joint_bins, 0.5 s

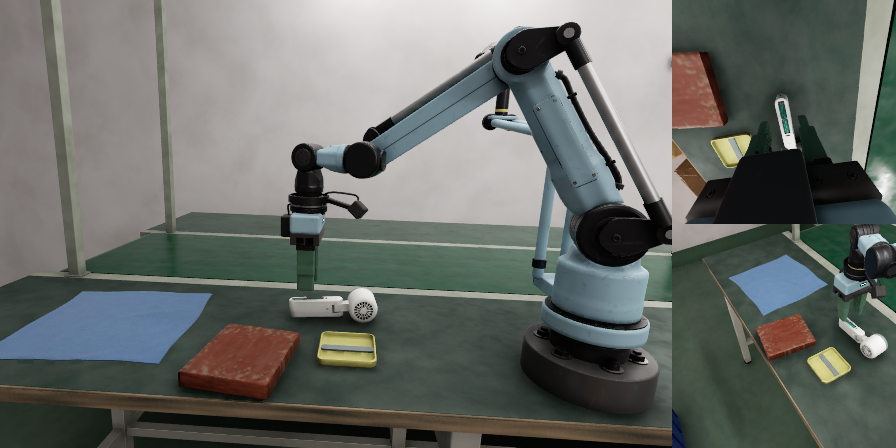R joints 20 30 124 0 90 -20, 407 -149 72, 0 0 -100, -1 -100 0, 40. Camera 327 515 306, 5 -98 -19, -100 -5 3

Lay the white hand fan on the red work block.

128 146 150 128 128 126 108
